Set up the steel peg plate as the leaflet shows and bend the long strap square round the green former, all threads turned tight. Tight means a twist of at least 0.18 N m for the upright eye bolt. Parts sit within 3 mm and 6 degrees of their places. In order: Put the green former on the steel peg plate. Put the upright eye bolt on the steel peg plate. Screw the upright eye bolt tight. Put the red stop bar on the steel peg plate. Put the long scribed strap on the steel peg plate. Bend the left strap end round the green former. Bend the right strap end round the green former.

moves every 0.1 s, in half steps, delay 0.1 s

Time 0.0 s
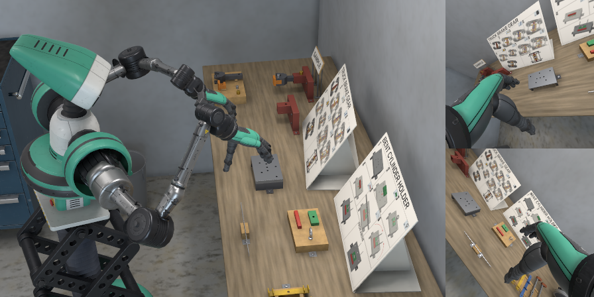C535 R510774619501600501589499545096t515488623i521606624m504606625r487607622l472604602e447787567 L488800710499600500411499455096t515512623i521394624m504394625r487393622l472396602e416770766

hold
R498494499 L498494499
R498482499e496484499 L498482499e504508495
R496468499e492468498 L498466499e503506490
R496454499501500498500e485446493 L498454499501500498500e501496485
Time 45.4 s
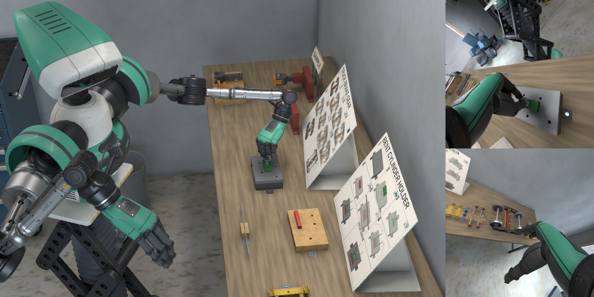C535 R456738496500600500594500467096t515488623i521606624m504606625r487607622l472604602e373749506 L528838715501600499571500571000t516458623i517449624m507455563r490458557l478458551e467778727

L498496499500468500500t500496499i500503499
L498496499500426500500t501500500i500500501l500501500
L496496499500396500500t500501500i500499500
L496498499500388500500t501501500i500498500
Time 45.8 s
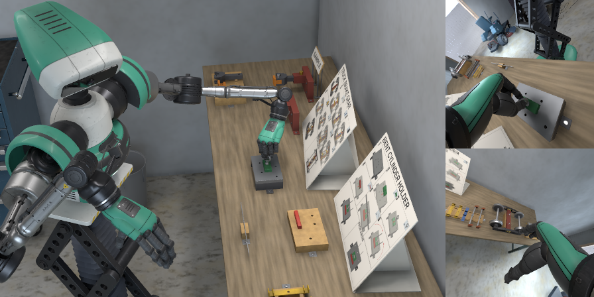C535 R456738496500600500594500467096t515488623i521606624m504606625r487607622l472604602e373749506 L528838715501600500545500589000t515460624i517448625m507455563r490458557l478458551e463779730

L498498499498386499500t501501499i500498499
L500498500498386499500t502502499i500496500
L501496498498386499500t502509500i499489501m500499504r500500503l501502502
L501496498498386499500t502517500i498484501m500500505r500501504l501501505
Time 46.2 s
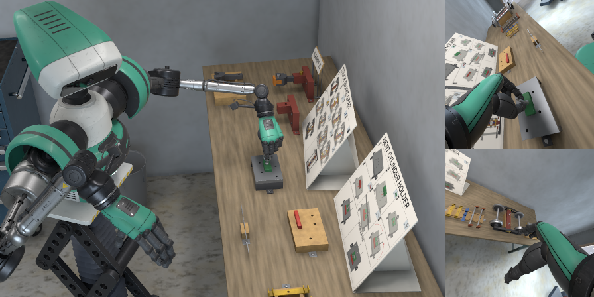C535 R456738496501600500594500467096t515488623i521606624m504606625r487607622l472604602e373749506 L528838715500600501460499592001t514465624i517443625m507455563r490458557l478459551e440777746

L499496496497388497500t503518500i499486501m499501508r500501507l501501504e417512517
L501496496497390497500t502515499i499489500m499501505e423556485
L503498499499392497500t500503500m500500504r500501504l500500502e440574466
L506496502501392498500t499497501i499499500m500500502
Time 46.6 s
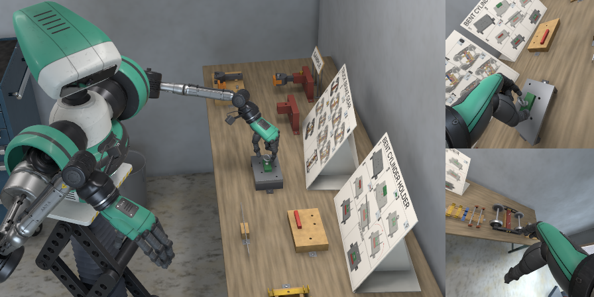C535 R455738496501600500594499467096t515488623i521606624m504606625r487607622l472604602e373749506 L528838714499600500411499546025t516483624i515429625m506456571r490460563l479460555e428781747

L504498501501392498500t499495501m500500502r500500502
L504498499500390500500m500500502l500500502
L503498499500388500500t499495500i500504500m500501502l500501503
L504496501500386500500t499495500i500505500
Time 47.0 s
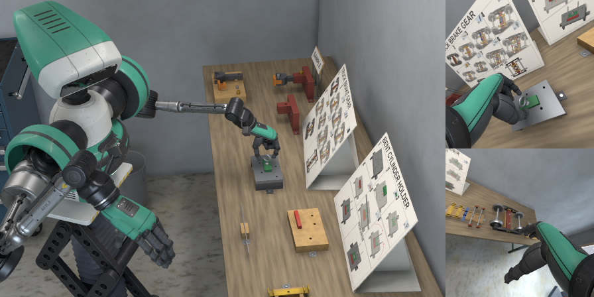C535 R456738496501600500594499467096t515488623i521606624m504606625r487607622l472604602e373749506 L528838714499600499407499463020t515478625i515429625m506456573r490460566l478461558e425798734

L502498501500388500500t500495500i500505500m500500501
L502498501502388501500t500495500i500505500
L501498498502412501500t500495500i500506500
L501496498502452501500t500495500i500506500
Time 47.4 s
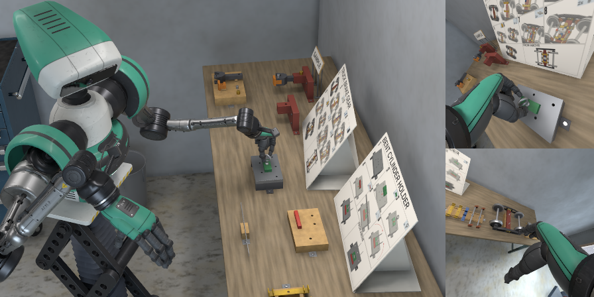C535 R456738496501600500594499467096t515488623i521606624m504606625r487607622l472604602e373749506 L528838715500600499451499413012t515472625i515434626m506456574r490460566l478461560e434806721

L500498500t500496500i501506500
Lt500495500i501506500
Lt500495500i501506500
Lt500495500i501506500
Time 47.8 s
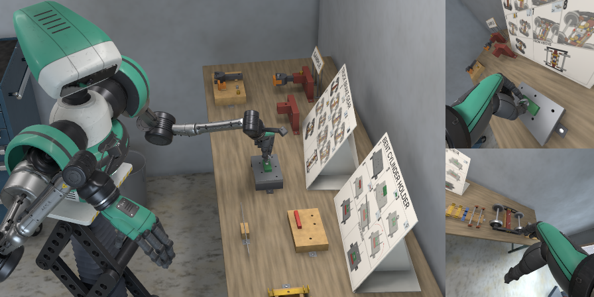C535 R456738496501600500594499467096t515488623i521606624m504606625r487607622l472604602e373749506 L529838714500600500463500407003t515467625i516441626m506456574r490460566l478461560e439807716

L500500500500524500500t500495500i500506500
L500500500500566500500t500495500i501506500e456482557
L497500501503598499500t500495500i500504499
L497498501501610498500t500497499
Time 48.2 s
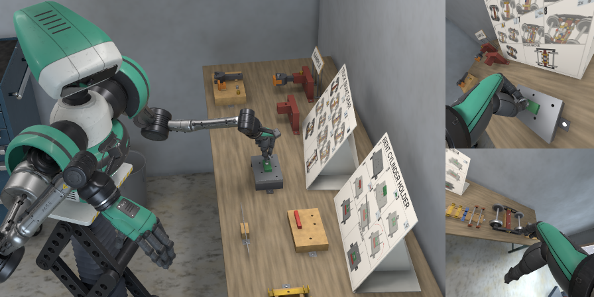C535 R456738496501600500594500467096t515488623i521606624m504606625r487607622l472604602e373749506 L529838714499600500438500422000t515461625i516447626m506456574r490460566l478461560e435806721

L496498499501612498500t500494498i501508498m500500499r500500499l501499499
L499498497501612498500t500489496i503514495m500500497r500500497l501499497
L499496497501612498500t499487495i503518493
L499496497498610499500m500500497r500500497
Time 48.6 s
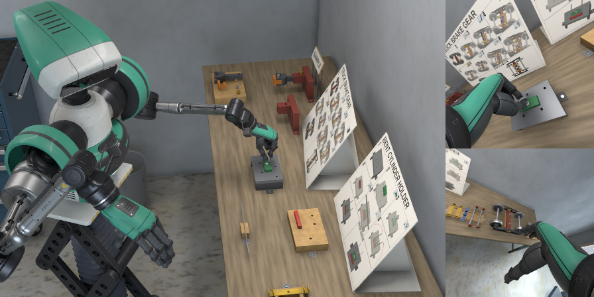C535 R456738496501600500594499467096t515488623i521606624m504606625r487607622l472604602e373750506 L528839714499600501401500489000t516459624i517447626m506456572r491460564l479461558e424796737

L498494499498606499500t501488495m500500497r500500497l500500498
L497494501499604497500m500500497l500500498
L497494501499604497500m500500497r499500497l500500498
L498494499499606497500m500500497r499500497l501499498e563486493
